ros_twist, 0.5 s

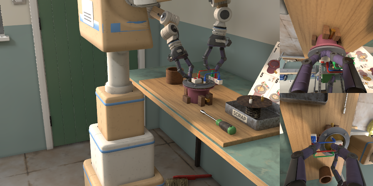R 396 -149 180, -16 0 -99, -99 0 16, 28, tips 0 -25 145, 0 20 145. L 327 -62 122, 17 -55 -82, 96 29 1, 0, tips 0 6 144, 0 -4 145. Base. Camera -442 -1405 591, 34 88 -34, 93 -37 -1

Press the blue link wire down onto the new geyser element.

right_twist: {linear: {x: -0.001, y: 0.000, z: -0.012}, angular: {x: 0.00, y: 0.00, z: 0.00}}
right_gripper: {position: 0.033}
right_thumb: {thumb_x: 0.000, thumb_y: 0.000, thumb_z: 0.000}
right_index: {index_x: 0.000, index_y: 0.000, index_z: 0.000}
left_twist: {linear: {x: 0.000, y: 0.000, z: 0.000}, angular: {x: 0.00, y: 0.00, z: 0.00}}
left_gripper: {position: 0.000}
left_thumb: {thumb_x: 0.000, thumb_y: 0.000, thumb_z: 0.000}
left_index: {index_x: 0.000, index_y: 0.000, index_z: 0.000}
cmd_vel: {linear: {x: 0.000, y: 0.000}, angular: {z: 0.000}}
